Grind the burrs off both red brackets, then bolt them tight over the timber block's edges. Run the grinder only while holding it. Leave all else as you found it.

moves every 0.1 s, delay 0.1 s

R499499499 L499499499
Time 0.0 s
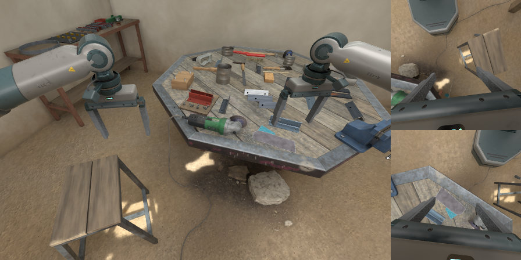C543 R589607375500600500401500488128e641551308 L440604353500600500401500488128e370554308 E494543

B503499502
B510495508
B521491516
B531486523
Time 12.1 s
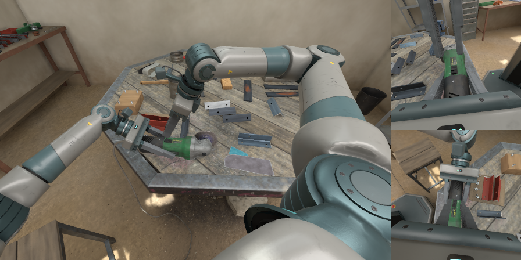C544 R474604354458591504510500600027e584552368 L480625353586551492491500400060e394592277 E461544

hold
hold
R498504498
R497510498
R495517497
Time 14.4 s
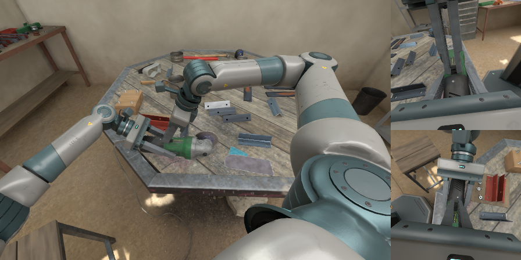C544 R472613354457590505510499600013e583557369 L480625353586551492491500400060e394592277 E461544

R505499498
R503498498500499499516
L499495498
hold
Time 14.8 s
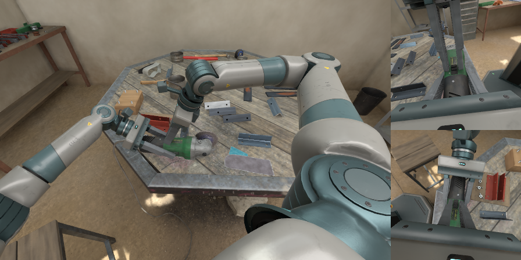C544 R473613354458591504509500600029e584556368 L480625353586551492491500400060e394592277 E461544

R500499498500500500500
hold
R500499498
hold
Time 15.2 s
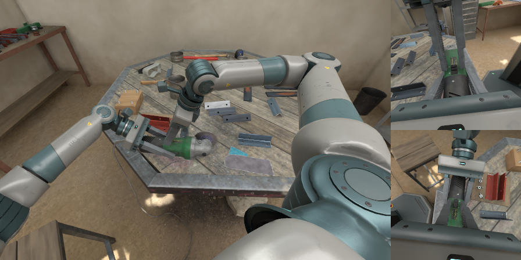C544 R473613354458591504509500600029e585556368 L480625353586551492491500400060e394592277 E461544

hold
hold
hold
hold
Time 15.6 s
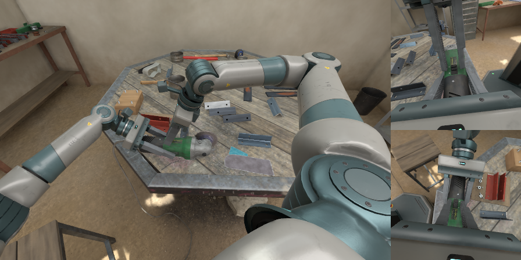C544 R473613354458591504509500600029e585556368 L480625353586551492491500400060e394592277 E461544

hold
R503491498
R506484498
R508476502500500499500
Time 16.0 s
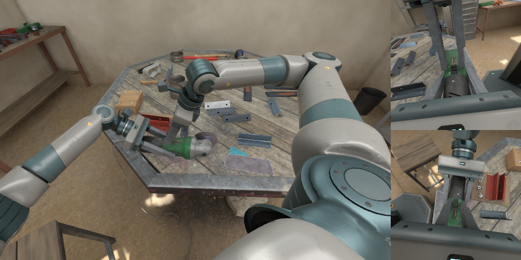C544 R474611354458591504509500600029e585556368 L480626353586551492491500400060e394592277 E461544

R507474508500500497497
R497484524499501493500
R486498539499501489500e465493514 Le502500501
R474513553498501486500e447498520
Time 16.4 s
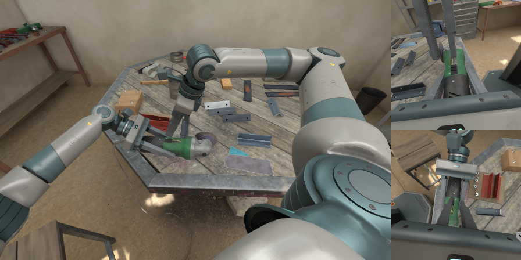C544 R474606360463593503510500600026e582553369 L480625353586551492491500400060e394592277 E461544

R468522561498502484500e435500521
R465527564498502483500e427503519
R464528566499502482497e421504516
R463529565500502483500e417504512
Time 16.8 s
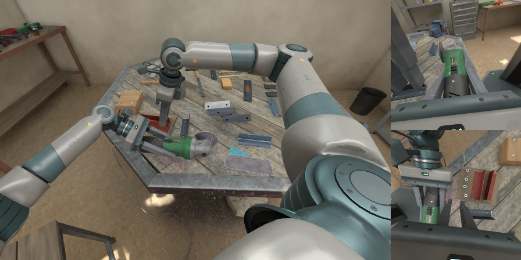C544 R463614381481598500511502599023e561553375 L480626353586551492491500400060e394592277 E461544

R464530563500502484500
R467531558501502487500
R472533550501501490500
R479531538
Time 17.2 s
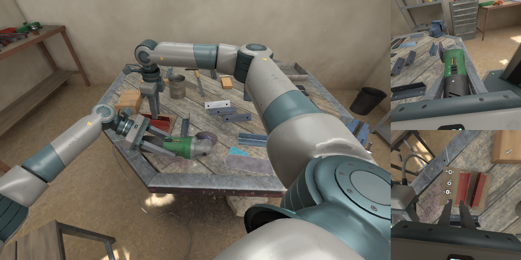C544 R452624400497600499513502599023e536555376 L480625353586551492491500400060e394592277 E461544

R485526526502501497500
R491517515
hold
hold
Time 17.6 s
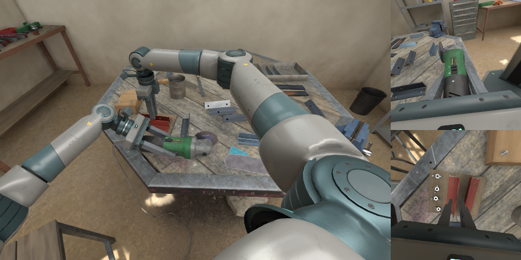C544 R448631407500600499514501599023e527558375 L480625353586551492491500400060e394592277 E461544

hold
hold
hold
hold
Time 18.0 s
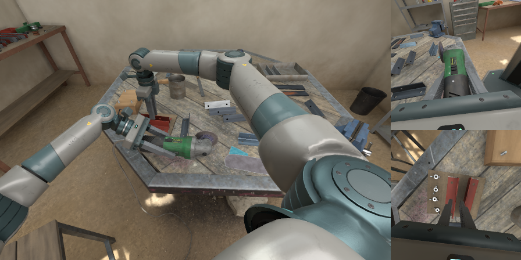C544 R448631408500600500514500599023e527558375 L480625353586551492491500400060e394592277 E461544

hold
hold
hold
hold
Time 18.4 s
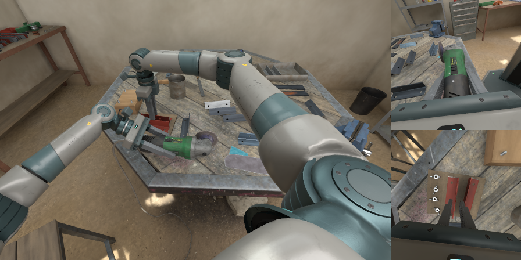C544 R448631408500600500514500599023e527558375 L480625353586551492491500400060e394592277 E461544

hold
hold
hold
hold
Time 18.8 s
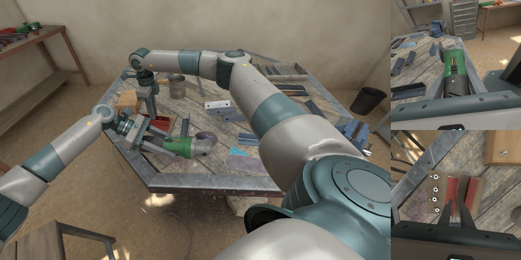C544 R448631408500600500514500599023e527558375 L480625353586551492491500400060e394592277 E461544

hold
hold
hold
hold
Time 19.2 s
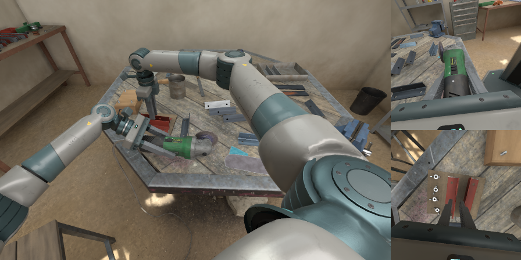C544 R448631408500600500514500599023e527558375 L480625353586551492491500400060e394592277 E461544

hold
hold
hold
hold
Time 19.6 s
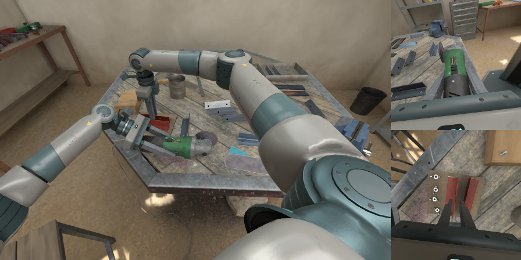C544 R448631408500600500514500599023e527558375 L480625353586551492491500400060e394592277 E461544

hold
hold
hold
hold
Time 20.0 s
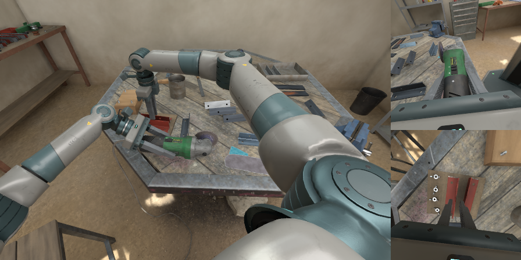C544 R448631408500600500514500599023e527558375 L480625353586551492491500400060e394592277 E461544

hold
hold
hold
hold
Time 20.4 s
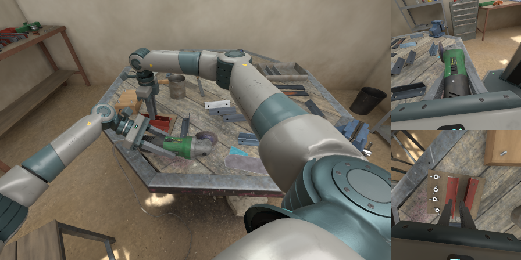C544 R448631408500600500514500599023e527558375 L480625353586551492491500400060e394592277 E461544

R499502498500499500500
R499507497
R498516497
R498523497500499500500
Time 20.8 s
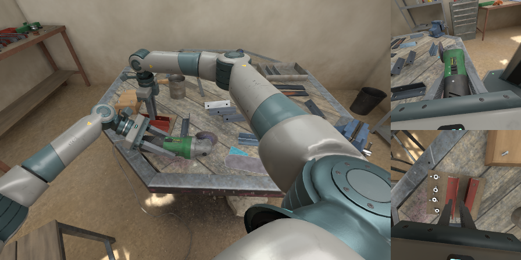C544 R448634407500600500513500599023e527559375 L480625353586551492491500400060e394592277 E461544

R498527497
R499527498
R499522498
R500515498
